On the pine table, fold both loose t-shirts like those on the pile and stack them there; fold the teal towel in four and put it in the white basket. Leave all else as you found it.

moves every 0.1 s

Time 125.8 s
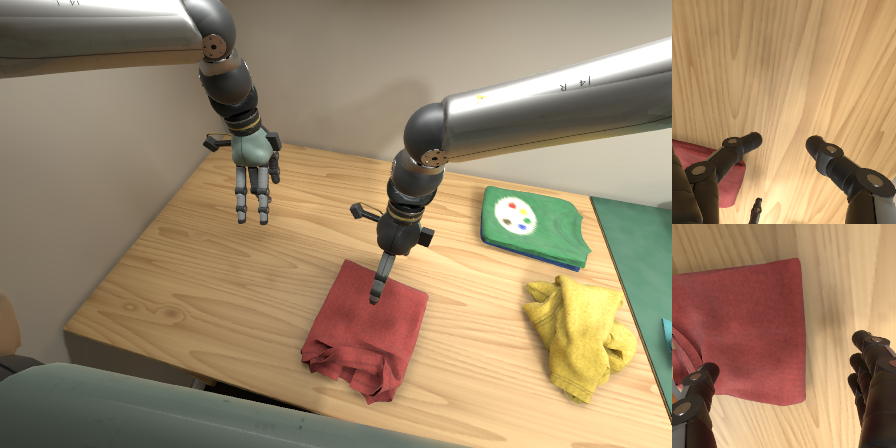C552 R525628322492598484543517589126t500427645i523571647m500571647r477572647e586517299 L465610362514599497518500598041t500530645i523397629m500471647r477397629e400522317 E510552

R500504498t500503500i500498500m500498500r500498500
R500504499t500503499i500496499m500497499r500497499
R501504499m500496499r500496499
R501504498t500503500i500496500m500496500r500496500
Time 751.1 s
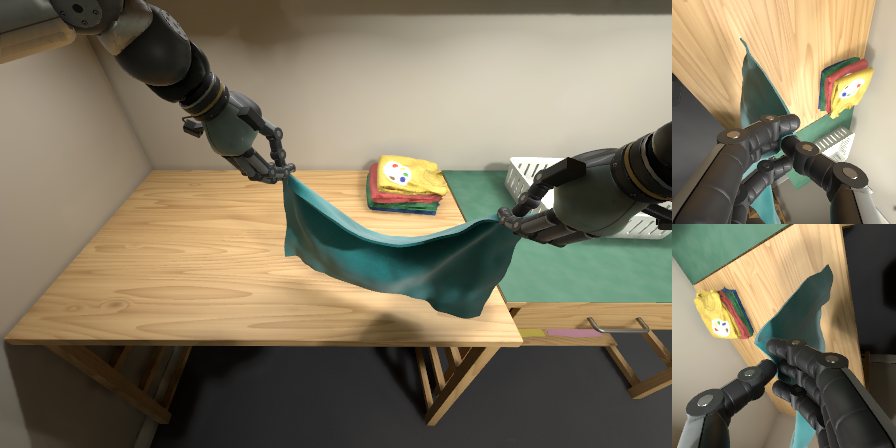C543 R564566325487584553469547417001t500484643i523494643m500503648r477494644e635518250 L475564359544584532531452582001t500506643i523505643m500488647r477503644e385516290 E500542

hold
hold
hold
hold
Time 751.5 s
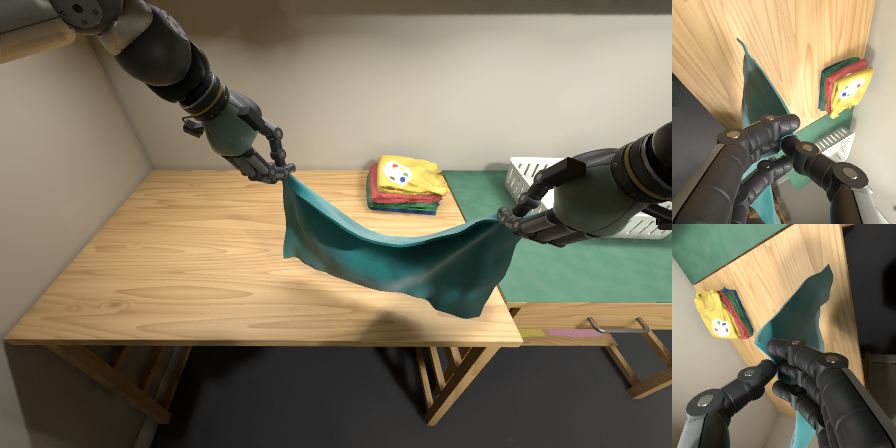C543 R564566325487584553469547417001t500484643i523494643m500503648r477494644e635518250 L475564359544584532531452582001t500506643i523505643m500488647r477503644e385516290 E500542

hold
hold
hold
hold
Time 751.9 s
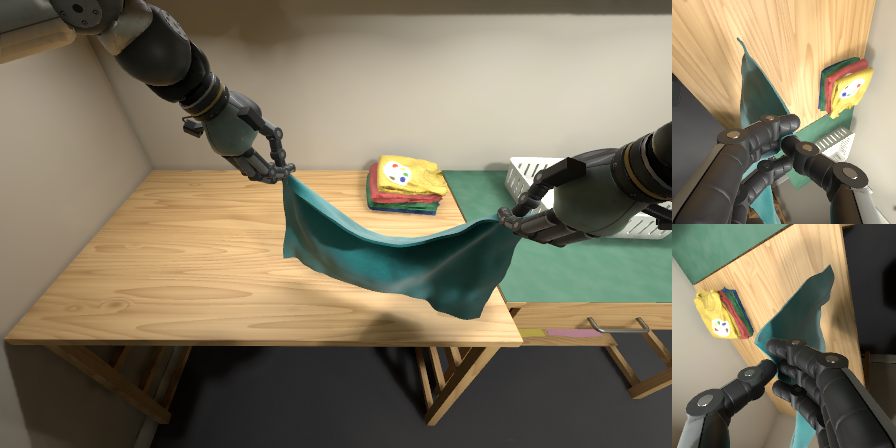C543 R564566325487584553469547417001t500484643i523494643m500503648r477494644e635518250 L475564359544584532531452582001t500506643i523505643m500488647r477503644e385516290 E500542

hold
hold
hold
hold
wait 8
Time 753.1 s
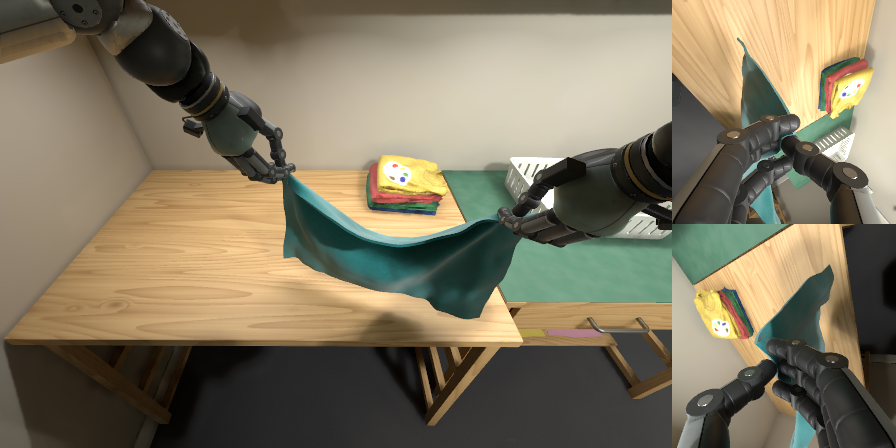C543 R564566325487584553469547417001t500484643i523494643m500503648r477494644e635518250 L475564359544584532531452582001t500506643i523505643m500488647r477503644e385516290 E500542

hold
hold
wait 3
R498499497499499500500 L495500492499498500500
R496500495498497500500 L491501486498497501500
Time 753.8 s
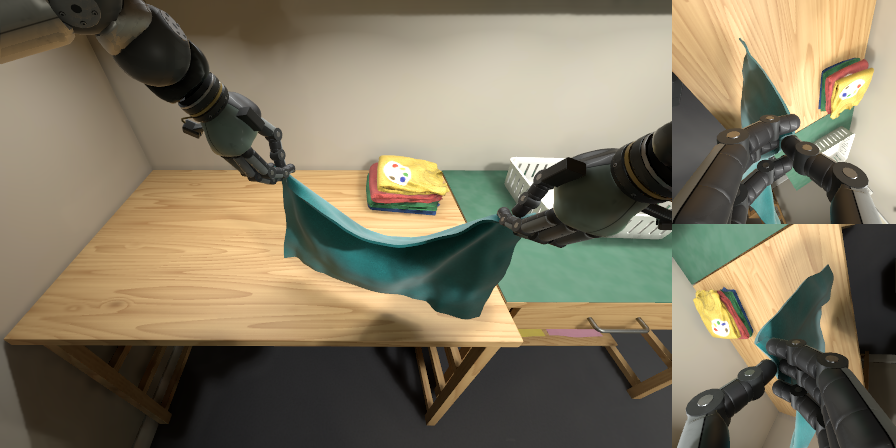C543 R564566325486584552470546417001t500484643i523494643m500503648r477494644e635518250 L474565358544584532530453583001t500506643i523505643m500488648r477503644e384516289 E500542

R495500494498496500500 L490500484498497501500
R495500494498497500500 L490500484498497501500
R495500495498497501500 L489501483498496501500
R495500495498496501500 L489502483498496501500
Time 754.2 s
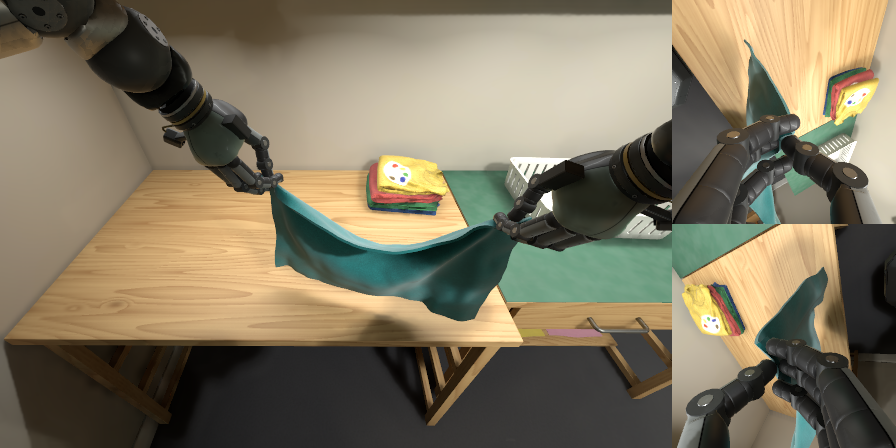C543 R562566323484586549473544414001t500484643i523494643m500503648r477494644e635518250 L471565352541585532527456586001t500506643i523505643m500488648r477503644e381517286 E500542

R495500495497496500500 L488502482497496501500
R494500494497496500500 L488501481497496501500
R494500494497496500500 L488501481497495501500
R494501494497496500500 L488502480497495501500
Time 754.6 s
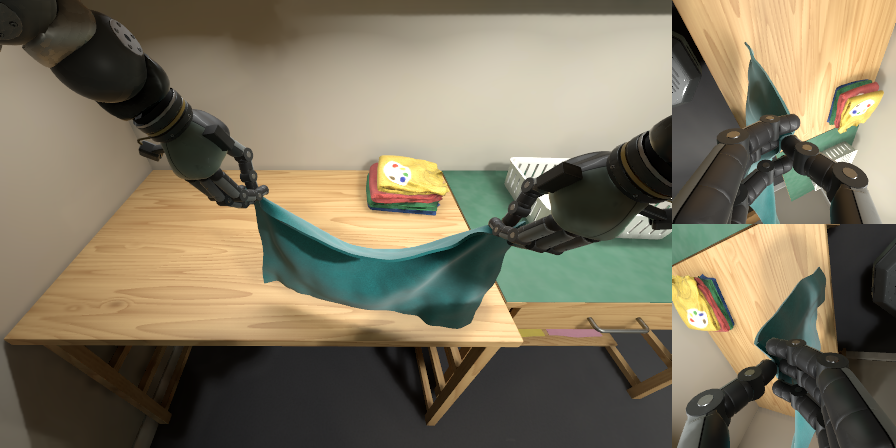C543 R560566321480588544479540411001t500484643i523494643m500503648r477494644e635518251 L465566344537587531521460589000t500506643i523505643m500488648r477503644e377517282 E500542

R493502494497495500500 L487502478497495501500e491496485
R492502495497495500500 L486503478496495501500e491493482
R491502495496496500500 L485503475496495501500e491495481
R490503495496496500500 L484504473496495502500e490496480
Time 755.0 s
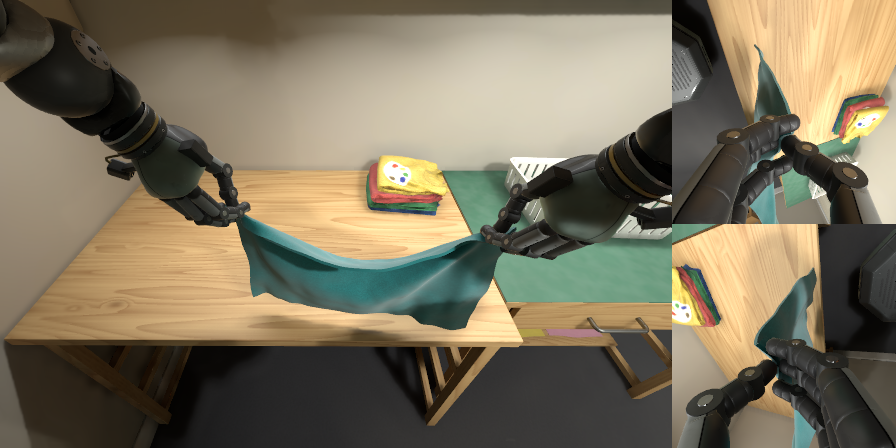C543 R556568319477590537485535407001t500484643i523494643m500503648r477494644e633516253 L459568334534590529514465593000t500506643i523505643m500488648r477503644e372516274 E500542

R489504494496495500500 L483504473496495502500e490499481
R489505494496495500500 L483505473495495501500e490500481
R490506496496495499500 L485506475495495501500e492499482
R492507496496495499500 L488506478496494502500
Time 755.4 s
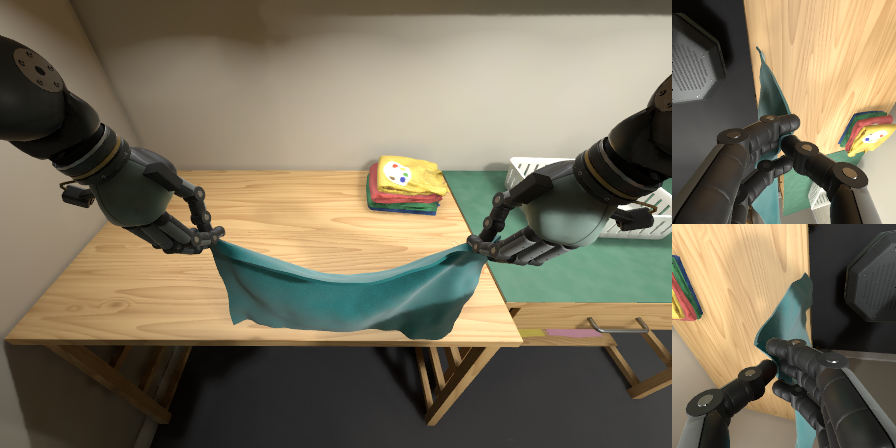C543 R552570317476592530493529405001t500484643i523494643m500503648r477494644e631514256 L451571323530592526507471595000t500506643i523505643m500488648r477503644e368516265 E500542

R494508496496495500500 L491507484496495502500
R497508497496496500500 L495508489496496501500
R499511497497498499500 L498511494497497501500
R500514497498499499500 L499515496497499501500
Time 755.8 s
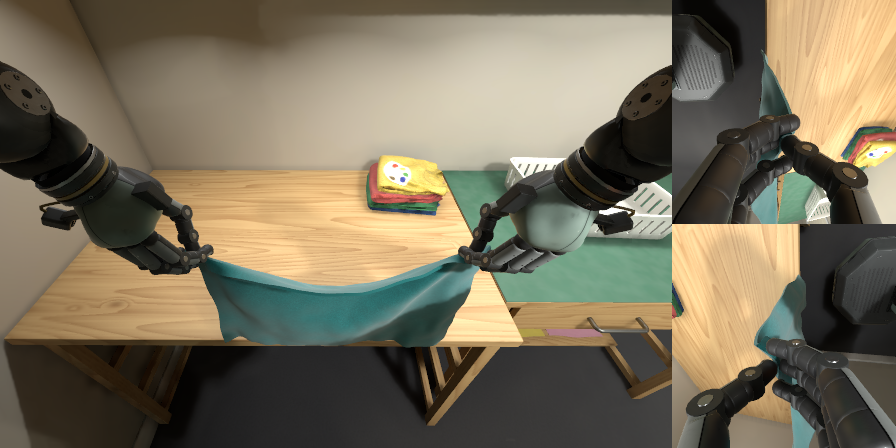C543 R550575316475594523498524403001t500484643i523494643m500503648r477494644e630513259 L449575318526594523501476597000t500506643i523505643m500488648r477503644e366517264 E500542

R500517497498500499500 L500518497497500501500
R501520498498500499500e499502506 L500520497498500501500
R501521498498500499500e499503506 L500521498499500501500
R500521497e499505506 L500521498499500501500
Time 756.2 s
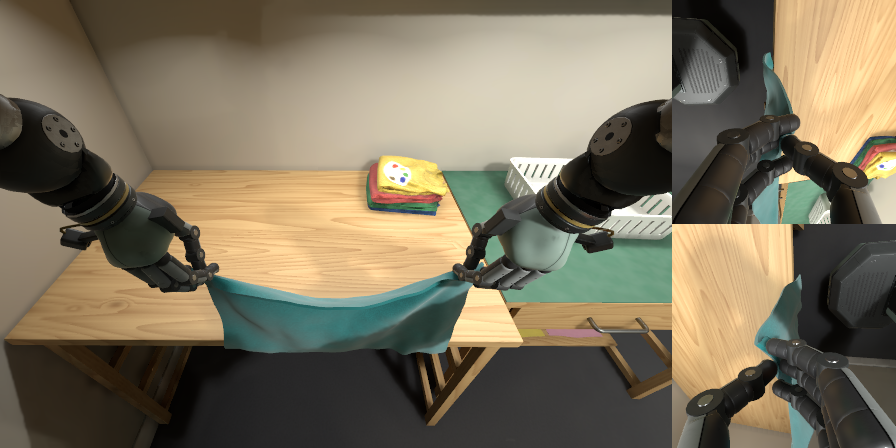C543 R550582316476595520499521402001t500485643i523494643m500503648r477494644e630515261 L448583317525595520502479598000t500506643i523505643m500488648r477503644e366520266 E500542

R500522497499501499500 L500521498498500501500
R500521498499500499500 L500521498
R500519498498500500500 L499520498499499501500
R500516498 L499516498499499501500e502501505
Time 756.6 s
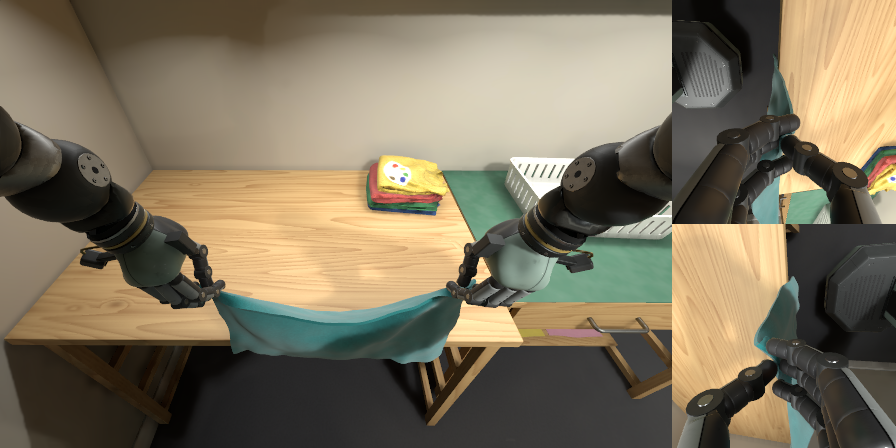C543 R550593315477596518499518402001t500485643i523494643m500503648r477494644e630518264 L448593317523596517501482598000t500506643i523505643m500488648r477503644e366522269 E500542

R501509498 L500509498
R501503498500500499500
hold
R499499499
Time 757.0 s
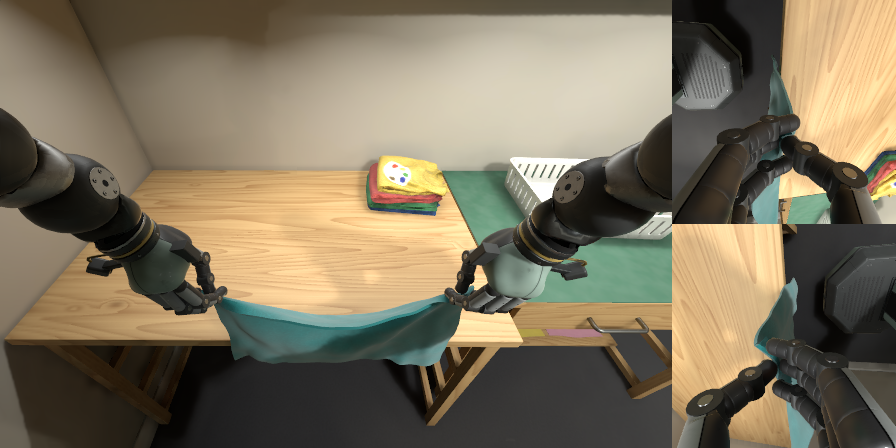C543 R550596315478596517499517402001t500485643i523494643m500503648r477494644e630518266 L448596316523596517501482598000t500506643i523505643m500488648r477503644e366522270 E500542

hold
hold
E500502
E500516
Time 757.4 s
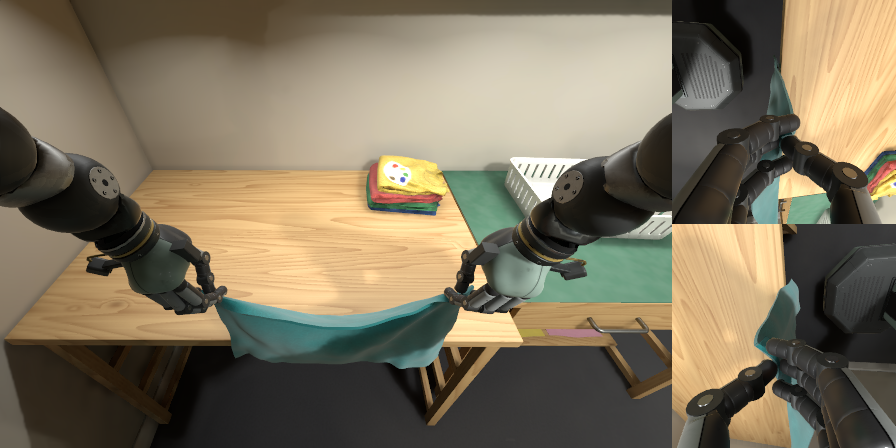C543 R550596315478596517499517402001t500485643i523494643m500503648r477494644e630518266 L448596316523596517501482598000t500506643i523505643m500488648r477503644e367522270 E500542

E500537
E500552
E500548
hold
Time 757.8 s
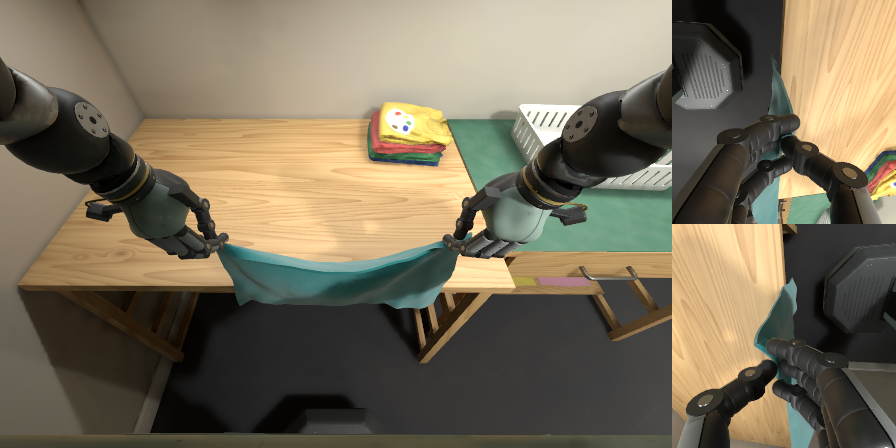C553 R550592317478596517499517402001t500485643i523494643m500503648r477494644e630515268 L448592319523596517501482598000t500506643i523505643m500488648r477503644e367519272 E500552

hold
hold
hold
hold
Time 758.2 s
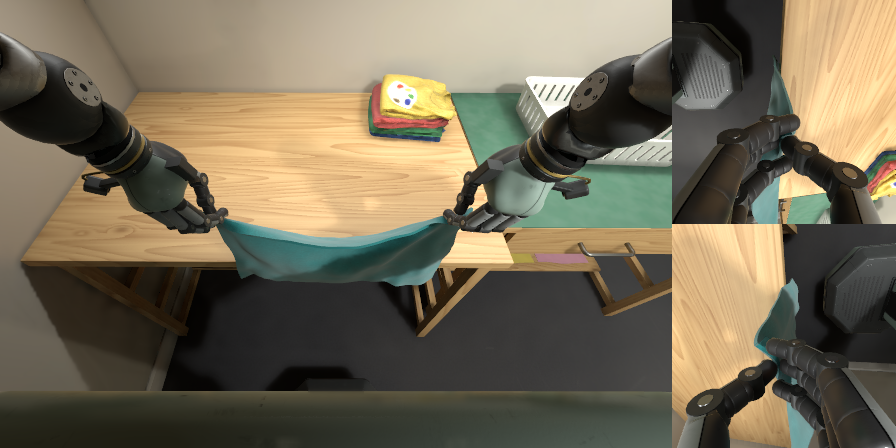C555 R550592318478596517499517402001t500485643i523494643m500503648r477494644e630514269 L448591320523596517501482598000t500506643i523505643m500488648r477503644e367518273 E500555

hold
hold
hold
hold
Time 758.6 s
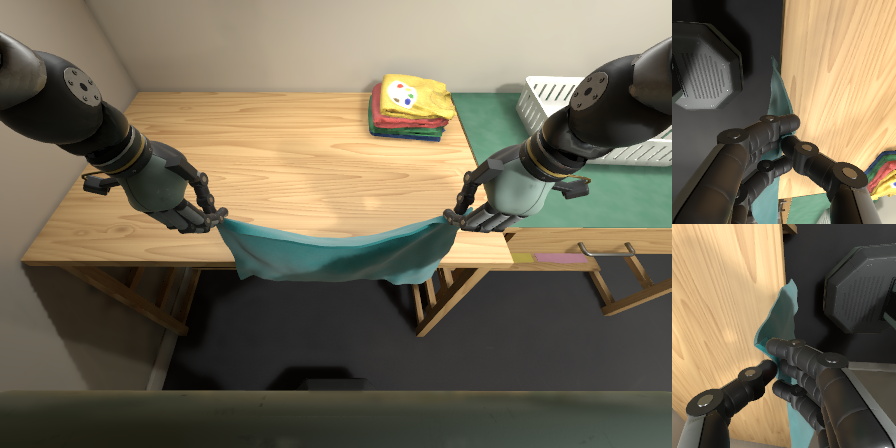C555 R550591318478596517499517402001t500485643i523494643m500503648r477494644e630514269 L448591320523596517501482598000t500506643i523505643m500488648r477503644e367518273 E500555

hold
R501506499 L500507499
R501513500499500500500 L499514500499500501500
R501516500 L499516500
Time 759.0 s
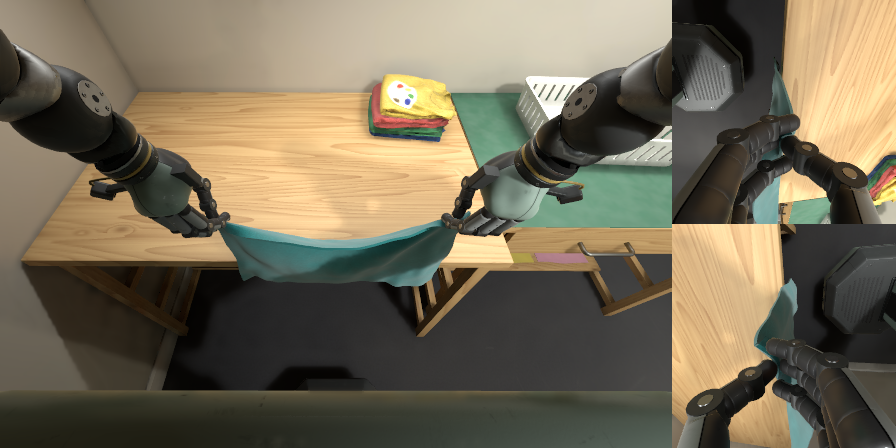C555 R550595318478596516499516401001t500485643i523494643m500503648r477494644e630515270 L448596320522596516501483599000t500506643i523505643m500488648r477503644e367519274 E500555

R501516500499500500500 L499516500499500500500
R502516499499500499500 L498516499499501500500
R502516499499500499500 L498516499499500501500
R501517500e498504506 L499517500499500501500
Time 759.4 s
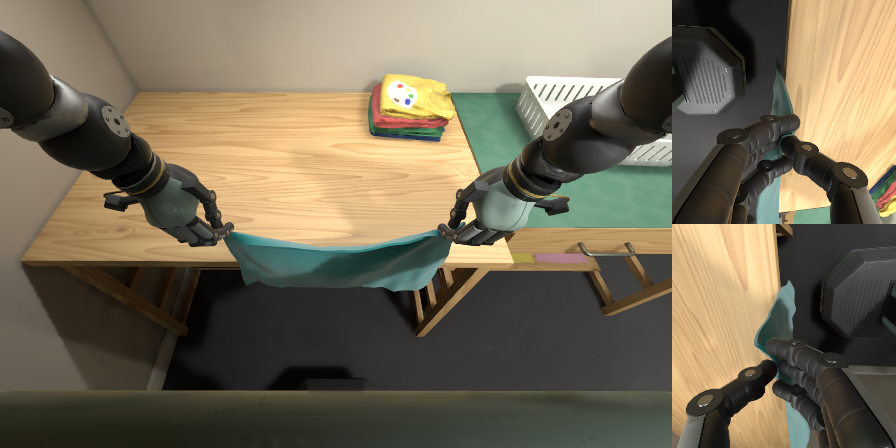C555 R551602318479597515499515401001t500485643i523494643m500503648r477494644e630518273 L448602320522597514502485599000t500506643i523505643m500488648r477503644e367522277 E500555

R502518501499500500500 L499518501499500501500
R502518502 L499518502499500501500e503503508
R501518503499500499500e499514512 L500518504
R501519505 L500519506499500501500
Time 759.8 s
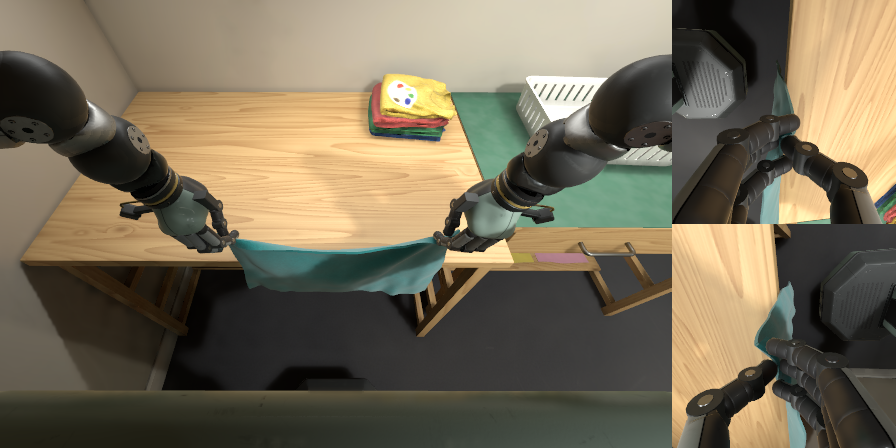C555 R552610320480597513499513401001t500485643i523494643m500503648r477494644e629521276 L447610321521597513502487599000t500506643i523505643m500488648r477503644e368524280 E500555

R501520509499500499500 L499519509
R501519513 L499519513499500501500
R500519515499501499500 L499519515
R500517517 L500517516500500501500
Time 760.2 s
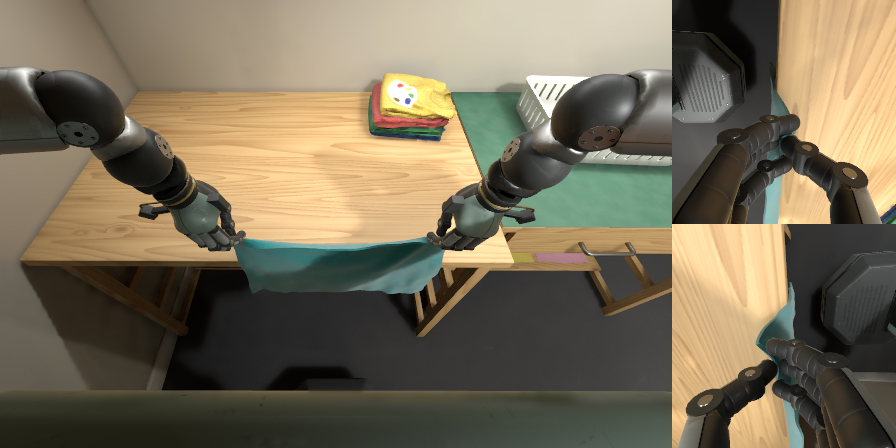C556 R552619325481598511498511401001t500485643i523494643m500503648r477494644e627525283 L447619327519598511502489599000t500506643i523505643m500488648r477503644e371527286 E500555

R500515518500500499500 L499515518499500502500
R501512518500500499500 L500512518e511500515
R501509518500500499500 L500510518
R500507518500500499500 L499507518500499501500
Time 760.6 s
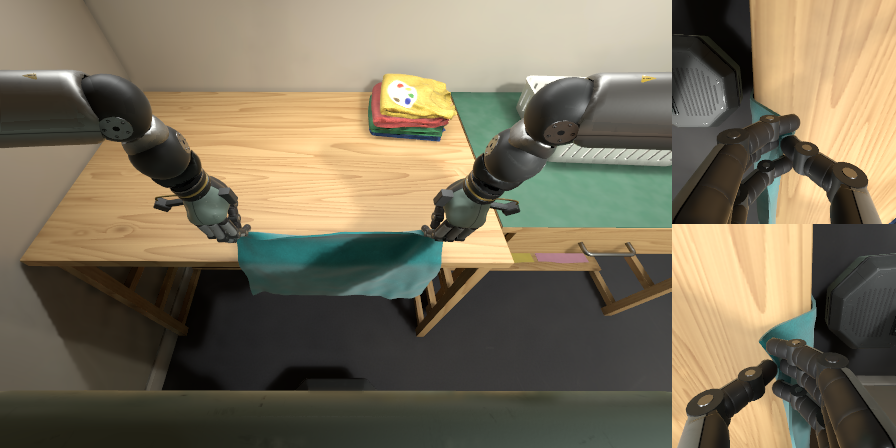C556 R552626335483598510499510401001t500485643i523494643m500503648r477494644e622526289 L447626336517598509502490599000t500506643i523505643m500488648r477503644e376528292 E500555

R500505519 L500505518
R501505520500500499500e489498512 L500504520
R501504521 L500504521501500501500
R500503521501500499500 L500504520
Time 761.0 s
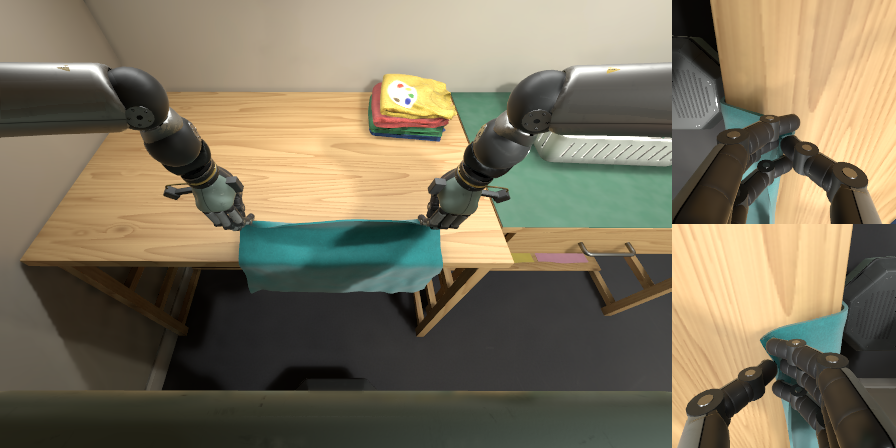C556 R553628344484598510499510400001t500485643i523494643m500503648r477494644e618526294 L447628346516598510502490599000t500506643i523505643m500488648r477503644e380528296 E500555

R500503520 L500503520
R500503519 L500502520
R500502519 L500502519501500501500
R500502519501501499500 L501502518
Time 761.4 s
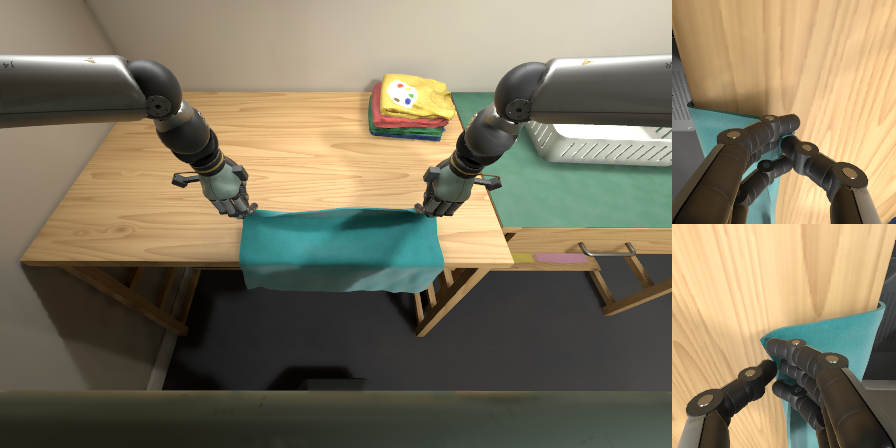C556 R553630353484598510499510401001t500485643i523494643m500503648r477494644e614527298 L447630355515598510502490599000t500506643i523505643m500488648r477503643e385529301 E500555

R500502518 L501502518e514499511
R500502516500500499500 L500502517
R500502516 L500501516500499501500
R500502515 L500502515
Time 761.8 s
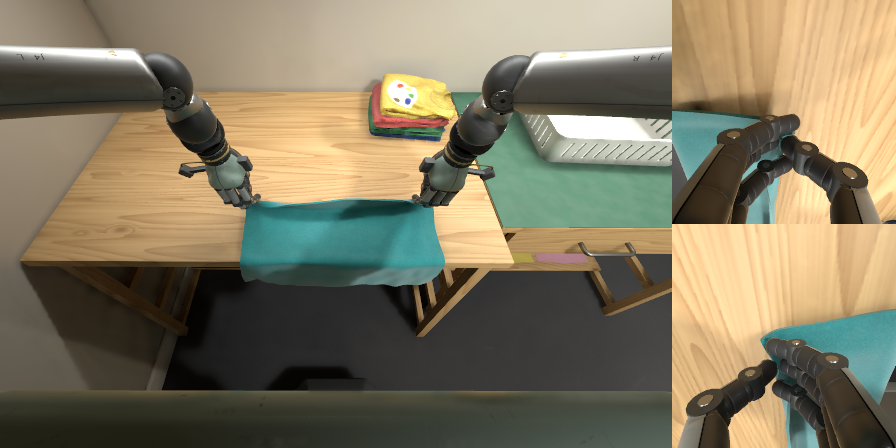C556 R553631361486598510498510401001t500485643i523494643m500503648r477494644e609528302 L448631362514598510502490599000t500506643i523505643m500488648r477503643e390529305 E500555

R500502514 L500502514
R500501508 L500501508
hold
hold
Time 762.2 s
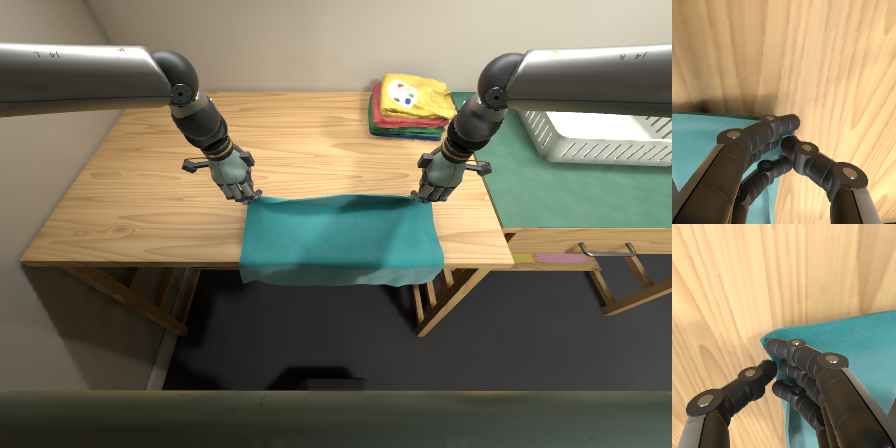C556 R553632364485598510499510401001t500485643i523494643m500503648r477494644e607529304 L447632365514599510502490599000t500506643i523505643m500488648r477503643e392530306 E500555

hold
hold
hold
hold
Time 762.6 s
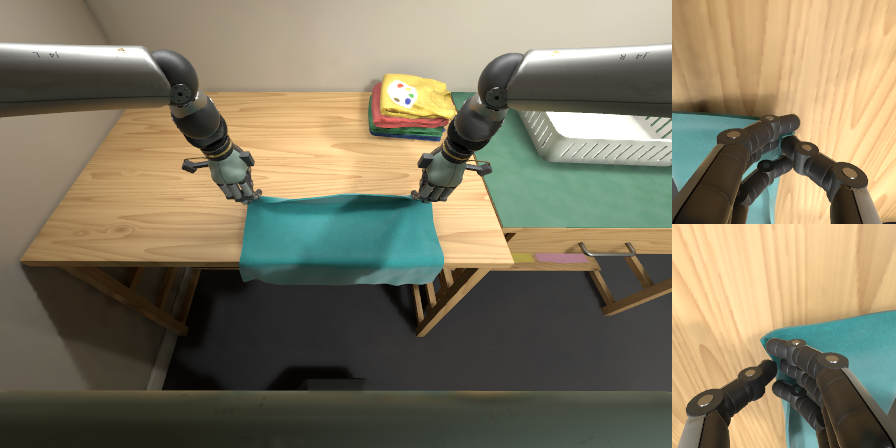C556 R553632364485598510498510401001t500485643i523494643m500503648r477494644e607529304 L447632366514598510501490599000t500506643i523505643m500488648r477503643e392530306 E500555

hold
hold
hold
hold
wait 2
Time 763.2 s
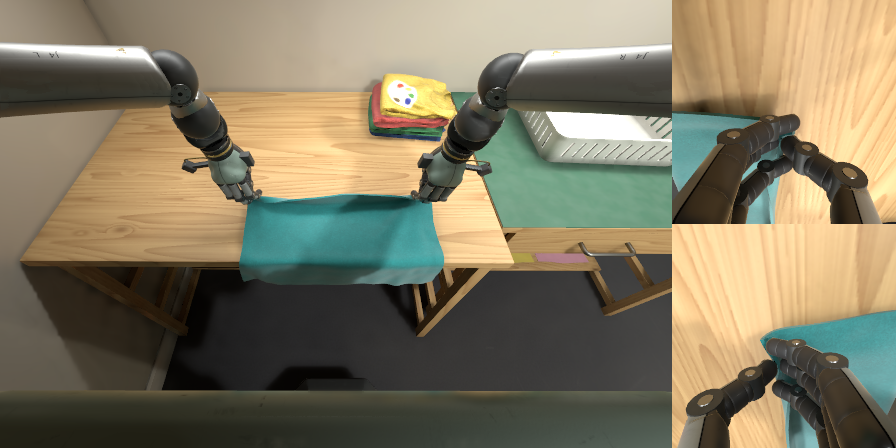C556 R553632364485598510498510401001t500485643i523494643m500503648r477494644e607529304 L447632366514598510501490599000t500506643i523505643m500488648r477503643e392530306 E500555

hold
hold
hold
R500499506501500499500 L500499506501500500500
R501499514 L500499512
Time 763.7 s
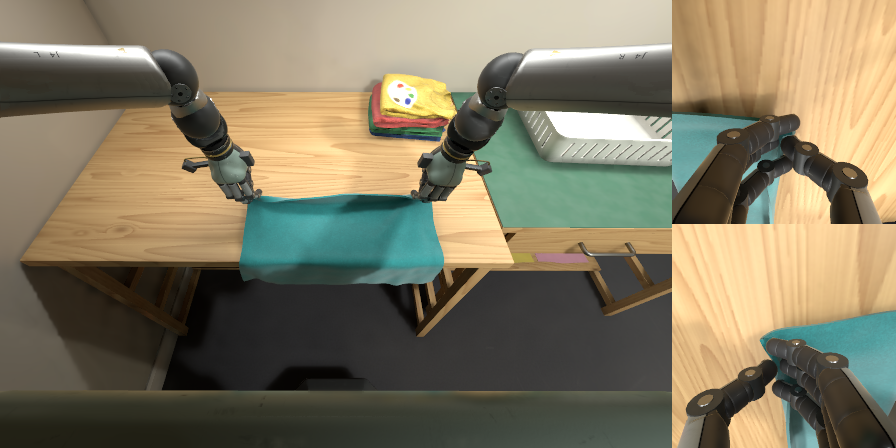C556 R553632365486598511498511401001t500485643i523494643m500503648r477494644e606529304 L447632367514598511501489599000t500506643i523505643m500488648r477503643e393530307 E500555

R500499517501500500500e489499507 L500499516502500500500
R500499517502500500500 L499499517
R500499518503500499500 L499499518502500500500
R500499520 L500499519503500500500
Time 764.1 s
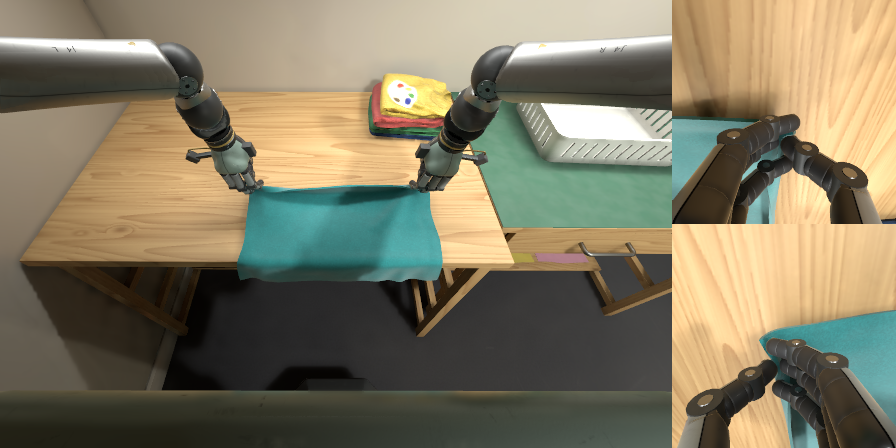C556 R553632372486598513499513401001t500485643i523494643m500503648r477494644e602529307 L447632373514598512501487599000t500506643i523505643m500488648r477503643e396531309 E500555

R500499521502500500500 L500499520
R500498522503500500500 L500499522503500500500
R501498523504500500500 L500498522503500500500
R501497522504500500500 L500497522504500500500
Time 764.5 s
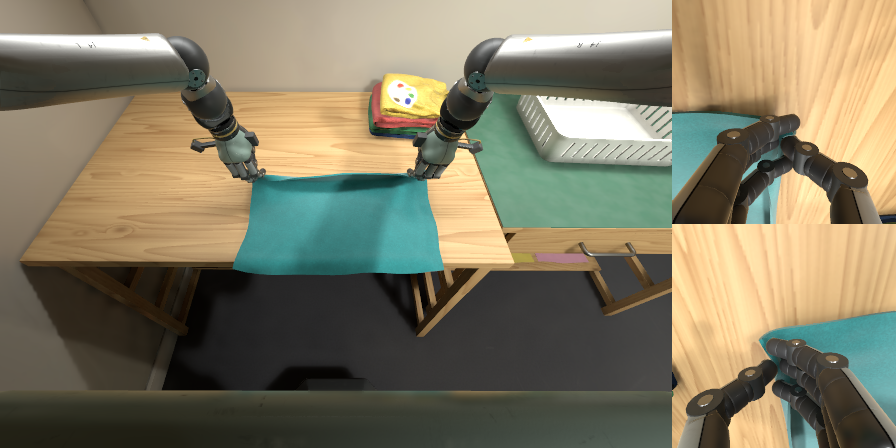C556 R553631383487598517499517401001t500485643i523494643m500503648r477494644e597531310 L448631384514598516502483599000t500506643i523505643m500488648r477503643e401532312 E500555

R500497521504500500500 L500497521504500500500
R499496520504500500500 L500496520504500501500
R500496519503500500500 L500496519
R500496517503500500500e488509507 L501496517503500500500
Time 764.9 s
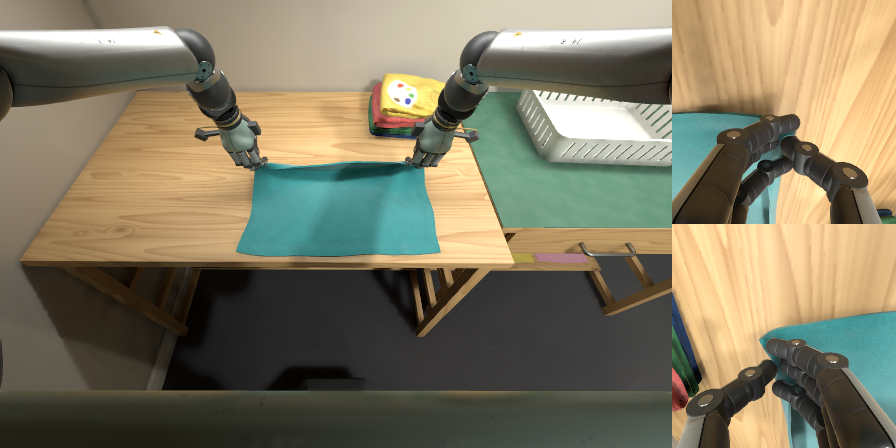C556 R553630393486597521499521402001t500485643i523494643m500503648r477494644e592532313 L448630394514597521502479598000t500506643i523505643m500488648r477503643e407534315 E500555

R501497516503500500500e490510506 L501497515503500500500
R500497513503500499500 L500497513503500500500
R500497508 L500497508
hold
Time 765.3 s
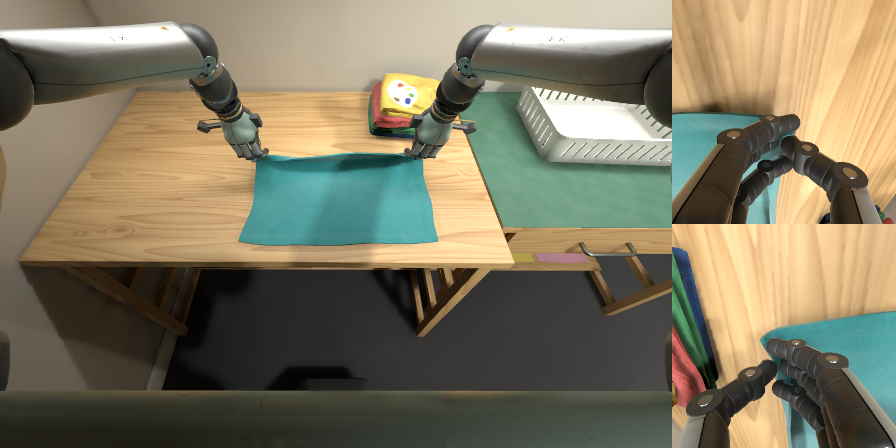C556 R553629399487596524499525403001t500485643i523494643m500503648r477494644e589534314 L448629400514596524502475597000t500506643i523505643m500488648r477503643e410534316 E500555

hold
hold
hold
R500493496 L499494496
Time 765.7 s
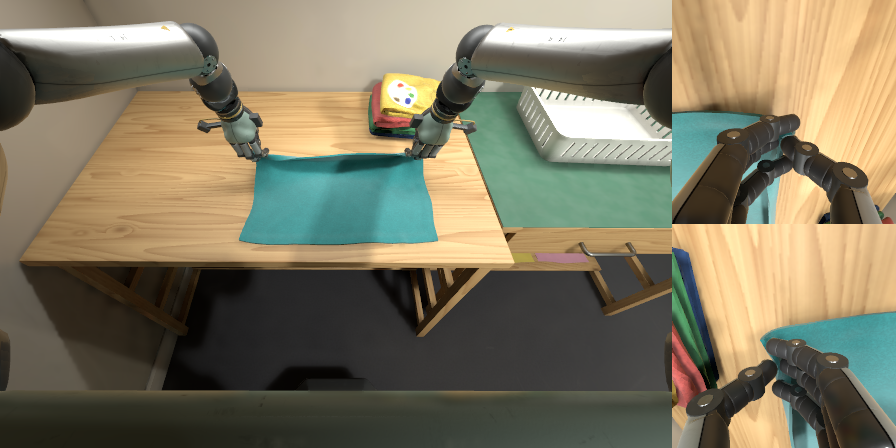C556 R553629399487596525499525403001t500485643i523494643m500503648r477494644e589534314 L448629400514596524502475597000t500506643i523505643m500488648r477503643e410534316 E500555

R500488493499500501500 L499488493499499500500
R500485492 L499485492
R500485492499501500500 L500485492499500499500e500490498
R500486491 L500486492
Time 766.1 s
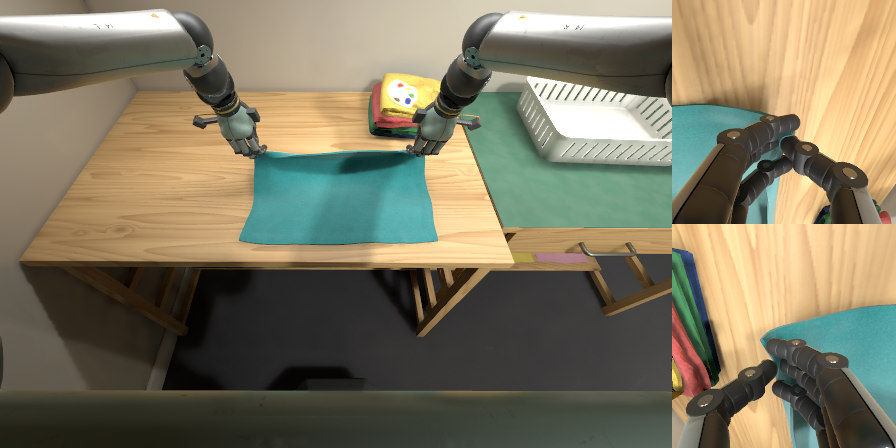C556 R553624396487596524498524403001t500485643i523494643m500503648r477494644e592531313 L448624398514596523501476597000t500506643i523505643m500488648r477503643e408530315 E500555

R500487491499500500500 L500487491499500500500
R500488489 L499488489
R500488488498500501500 L500488488499500500500
R500487486 L500487486498500500500
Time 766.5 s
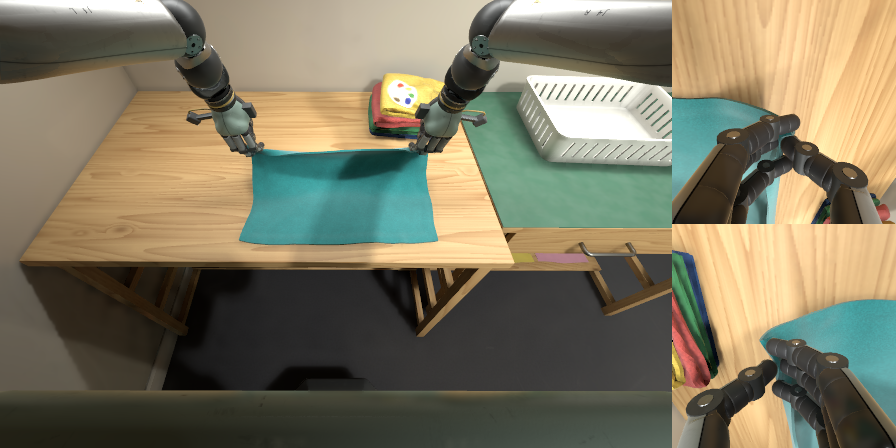C556 R553619392486597522498522402001t500485643i523494643m500503648r477494644e595527310 L448619393514596522501477597000t500506643i523505643m500488648r477503643e405527312 E500555

R499488484499500500500 L499488484
R499489482499500500500 L499489482499500500500
R499490481498500500500 L499490481498500500500
R500493481 L499493481
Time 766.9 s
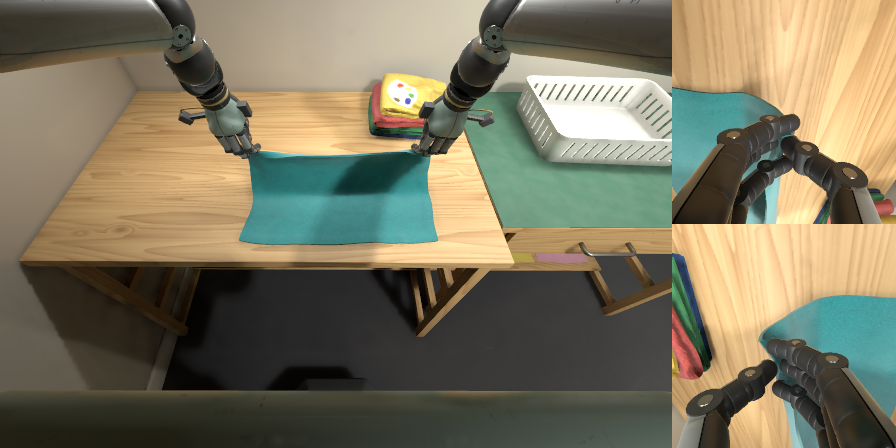C556 R553614385486597520498520402001t500485643i523494643m500503648r477494644e599524307 L447614386514597520501480598000t500506643i523505643m500488648r477503643e400523309 E500555

R500496481498500500500 L500496481499500500500
R500499479 L500499480498500500500
R499500478 L499500478
R500501478499500500500 L499501477499500500500
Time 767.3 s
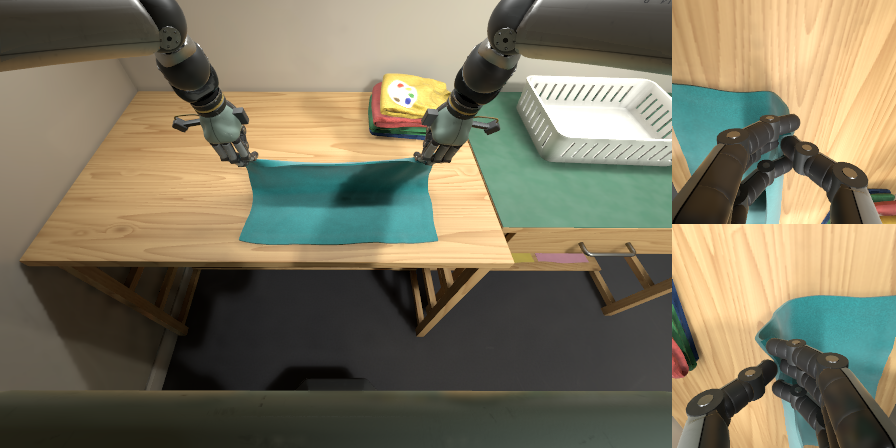C556 R553614376486597519498518402001t500485643i523494643m500503648r477494644e604523304 L447614378514597518501482598000t500506643i523505643m500488648r477503643e395522306 E500555

R499501477498500500500 L499501477499500500500
R499502477498500500500 L500502478498500500500
R500503478 L500503479
R500504479498500500500e506499495 L500504480499500500500
